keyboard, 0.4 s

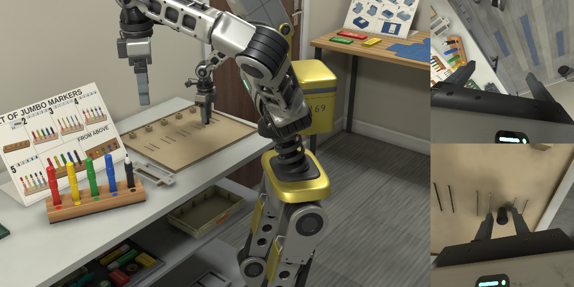R -71 903 1922, 0 100 0, 38 0 92, 40. L -173 419 1051, 0 100 0, 14 0 -99, 110. Base. Camera 935, -2 47 88, 100 4 0

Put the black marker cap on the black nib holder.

R> x40
